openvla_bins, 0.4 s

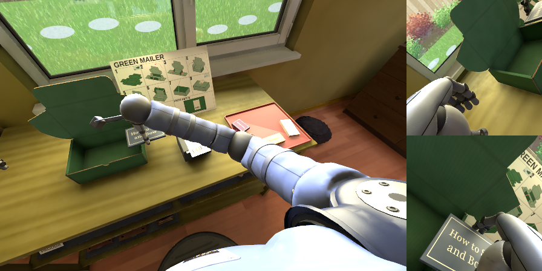R -219 -17 608, 0 62 79, -39 -73 57, 88, tips 15 -5 125, 24 99 126, 6 98 125, -10 42 56, -22 41 51. L -601 116 462, 3 44 90, -16 89 -43, 40, tips 15 -19 125, 21 -74 126, 4 -74 126, -13 -75 121, -28 -76 110. Base. Head -20 52. Camera 589, 0 -62 -78

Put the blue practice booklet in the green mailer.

63 144 119 128 132 133 195 128 128 128 128 128 128 128 128 128 128 128 128 128 128 128 128 128 128 128 128 128 107 128 128 128 128 128 128 128 128 128 128 128 128 128 128 128 128 128 128 128 128
